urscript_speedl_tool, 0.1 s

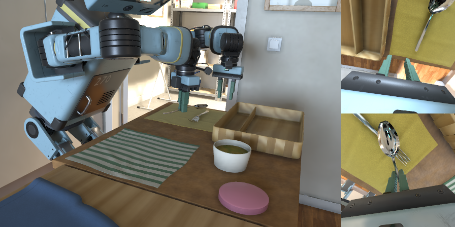R 57 275 971, 0 100 1, 51 1 -86, 7. L 231 256 1117, -1 100 1, -91 -1 42, 35. Base. Camera 1129, 1 29 96, 100 -5 0

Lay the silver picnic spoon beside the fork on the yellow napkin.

speedl(in_tool([0.084, -0.036, 0.010, 0.01, -0.04, -0.76]), a=5) # right
rq_move(255) # right
speedl(in_tool([0.000, 0.000, 0.000, 0.00, 0.00, 0.00]), a=5) # left
rq_move(173) # left
set_base([0.000, 0.000, 0.00])
